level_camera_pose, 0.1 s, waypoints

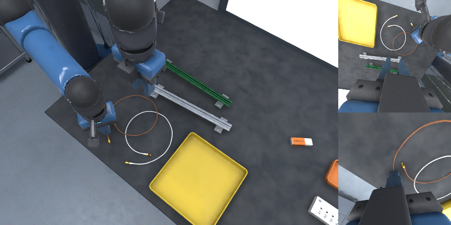R -192 693 279, 0 100 0, 96 0 29, 1. L -56 471 299, 0 100 0, -82 0 57, 24. Camera 705, 1 90 44, 100 -1 0
R452673320500600500596500529001 L486618325500600500418500557024

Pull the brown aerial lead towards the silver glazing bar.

R451667320499600500596500528000 L485612323500600500424500565024
